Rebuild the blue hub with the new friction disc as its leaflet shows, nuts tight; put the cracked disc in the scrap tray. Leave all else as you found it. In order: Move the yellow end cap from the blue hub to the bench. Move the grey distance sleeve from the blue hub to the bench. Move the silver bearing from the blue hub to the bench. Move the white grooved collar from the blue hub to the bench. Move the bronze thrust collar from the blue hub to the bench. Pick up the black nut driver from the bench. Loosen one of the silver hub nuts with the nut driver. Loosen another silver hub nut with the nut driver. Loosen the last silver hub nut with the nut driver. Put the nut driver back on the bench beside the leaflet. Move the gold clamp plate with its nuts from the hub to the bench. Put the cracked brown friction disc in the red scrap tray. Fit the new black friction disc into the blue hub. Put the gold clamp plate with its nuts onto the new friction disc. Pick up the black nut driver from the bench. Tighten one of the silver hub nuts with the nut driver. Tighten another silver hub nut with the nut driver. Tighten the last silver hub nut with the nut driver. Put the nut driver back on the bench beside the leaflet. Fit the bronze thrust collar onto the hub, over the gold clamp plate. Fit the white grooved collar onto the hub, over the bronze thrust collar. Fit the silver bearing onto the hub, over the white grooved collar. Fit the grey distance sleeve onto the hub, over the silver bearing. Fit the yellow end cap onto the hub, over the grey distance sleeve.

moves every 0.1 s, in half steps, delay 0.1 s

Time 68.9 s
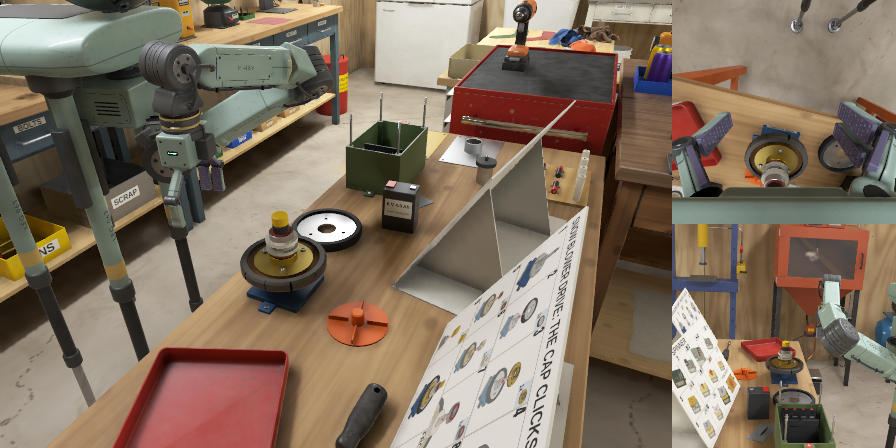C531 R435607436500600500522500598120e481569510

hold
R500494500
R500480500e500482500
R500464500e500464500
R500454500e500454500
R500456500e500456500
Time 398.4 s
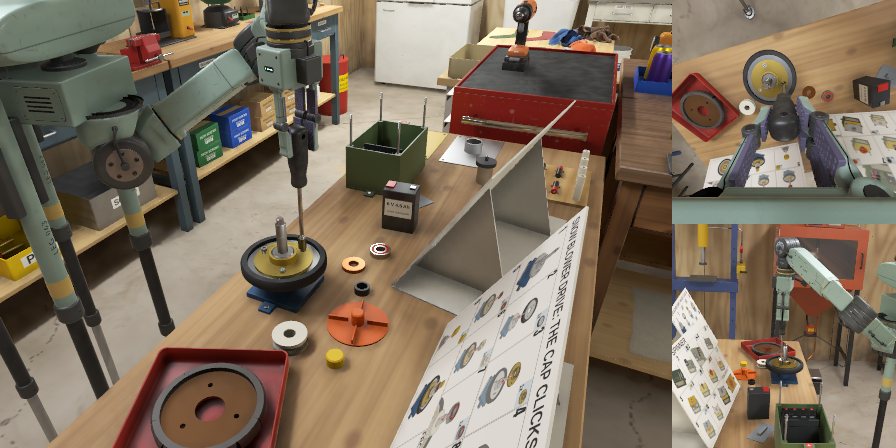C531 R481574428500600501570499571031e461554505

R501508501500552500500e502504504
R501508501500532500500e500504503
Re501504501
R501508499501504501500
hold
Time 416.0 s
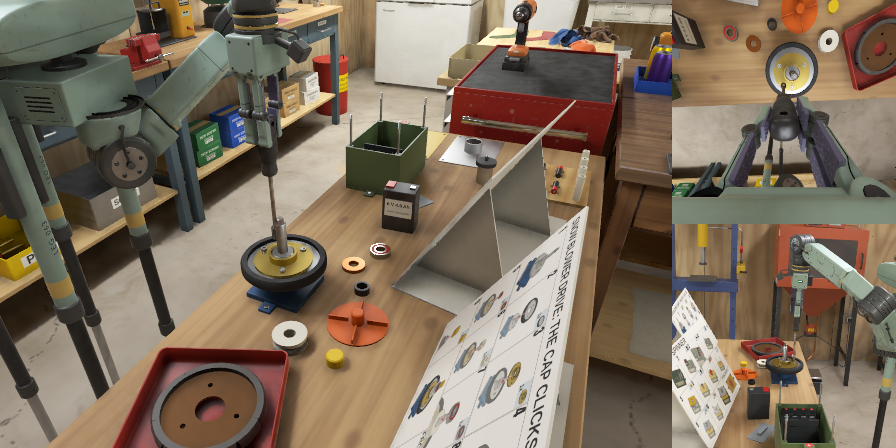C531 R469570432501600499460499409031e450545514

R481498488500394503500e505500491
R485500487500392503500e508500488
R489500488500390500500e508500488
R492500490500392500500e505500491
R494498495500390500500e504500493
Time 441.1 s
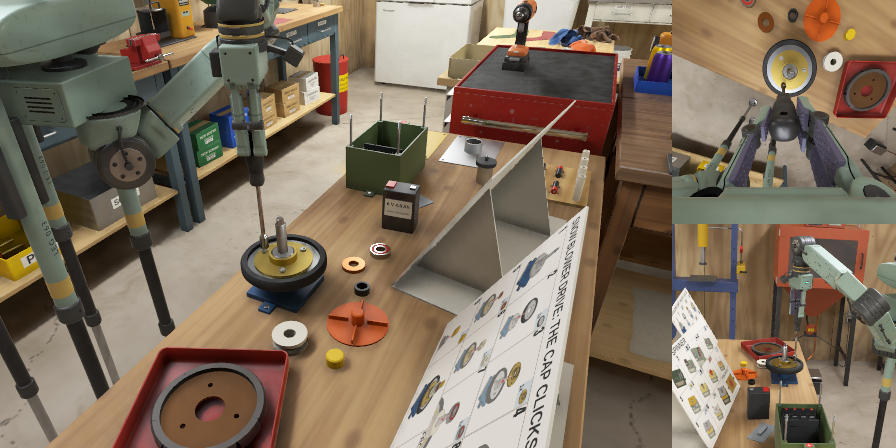C531 R465572428500600499507499400031e453547510

R499500501501382501500e500500500
R497500503501382501500e487486502
R497500503501384499500e486484504
R496500502501390499500e493492502
R499508499500430500500e501502501
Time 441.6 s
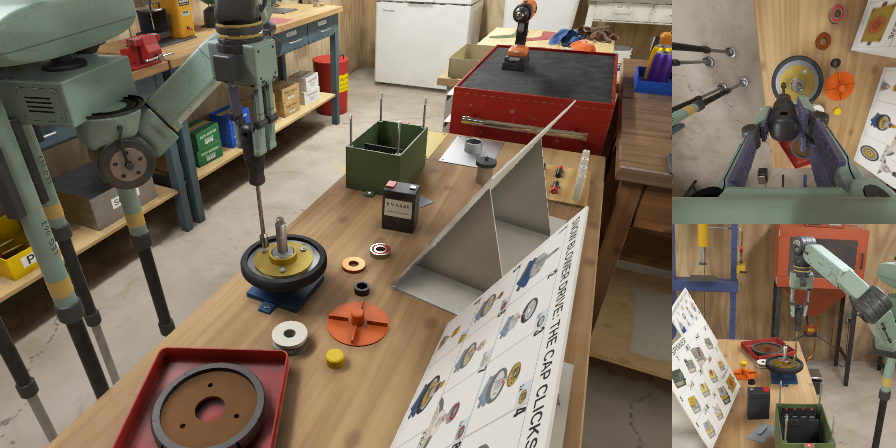C531 R464572428501600500592499461031e452546511

R500514500
R500510500499496501500
hold
hold
R501506499500550500500
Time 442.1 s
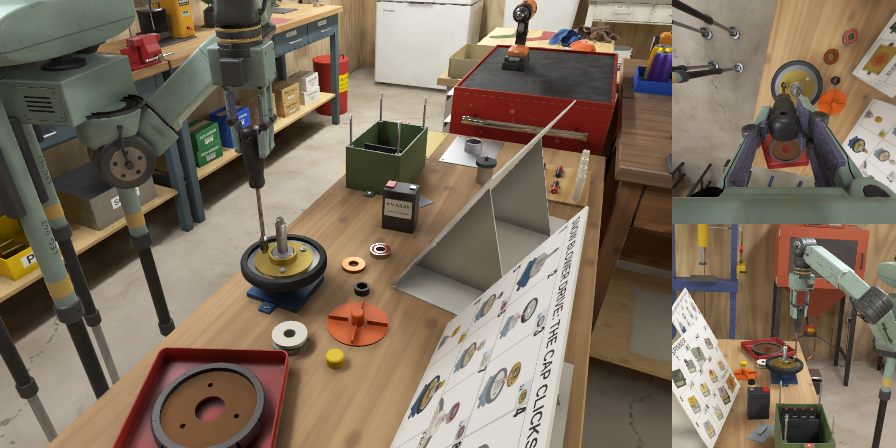C531 R464573428501600500598499481031e452546511

R500506497500600500500e551558482
R503506497500618503500
R503506497500622503500e535542483
R501506499499622501500e512516495
R500506497500622500500e504508501
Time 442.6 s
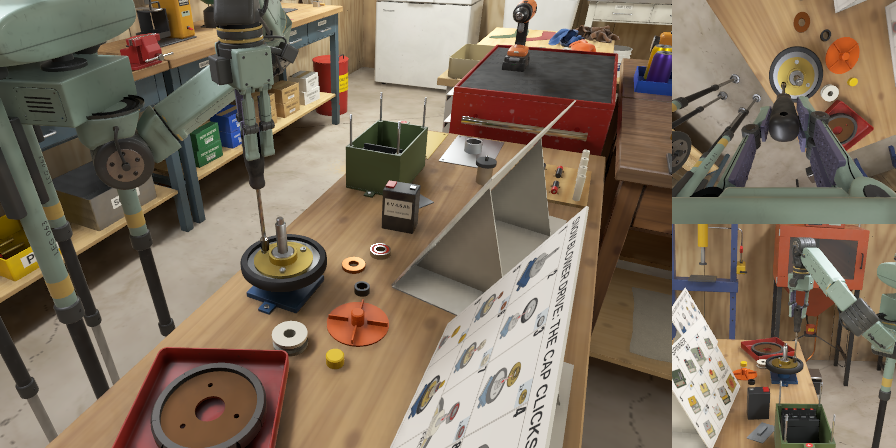C531 R464573428501600500545499410031e461556507

R503506497500620500500e504506498
R504506498500622503500e503504500
R503506500500622503500e501504501
R500506500500620500500e499502501
R499506499500622500500e500502500
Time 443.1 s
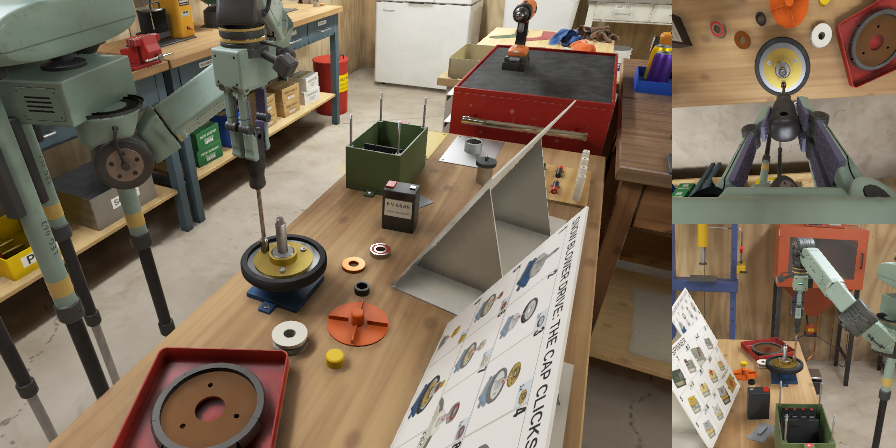C531 R465573427500600499439499421031e462556507

R497506497500620500500e501500499
R497506497500622500500e501500499
R497506497500622500500e501500499
R500506497501620501500e501500499
R501506499501622501500e500500500
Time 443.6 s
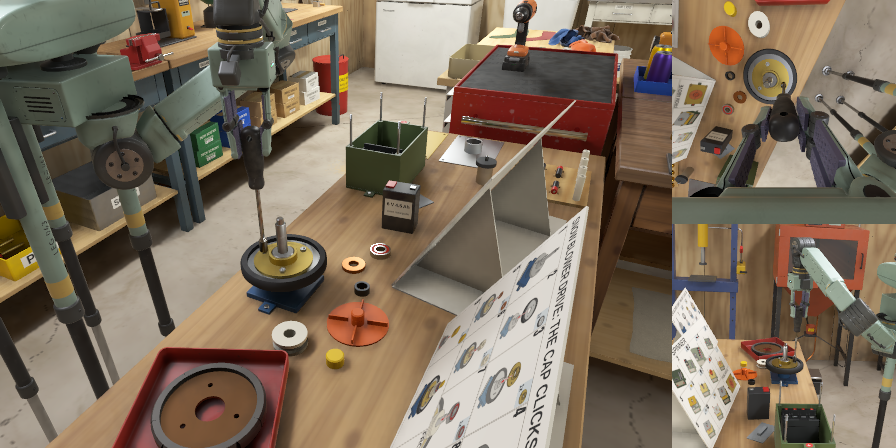C531 R464574427499600500402499520031e462556506

R501506501500620500500e499502504
R499506504500624500500e497502506
R497506503500624500500e497500506
R497506503500622500500e499500504
R499506501500620500500e500500503
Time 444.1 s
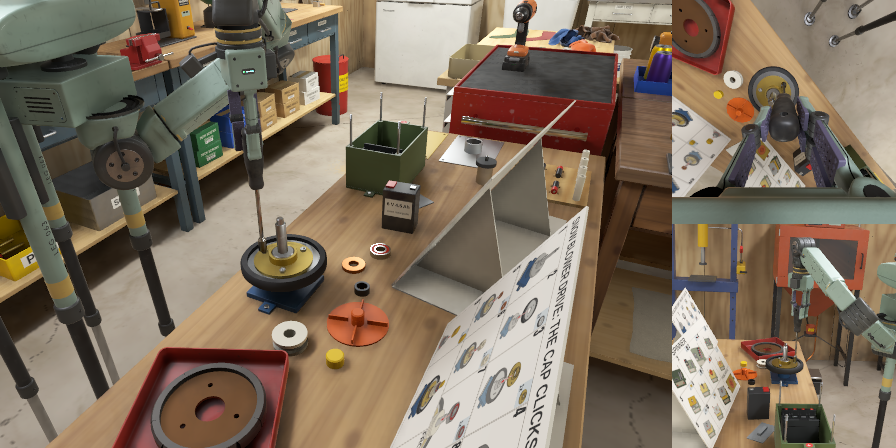C531 R463574427500600500475499597031e461556506

R500506500501620501500e500500500
R501506499501622501500e500502500
R503506500500616500500e500504503
R504506501499596501500e502504504
R504506501499570501500e500504506
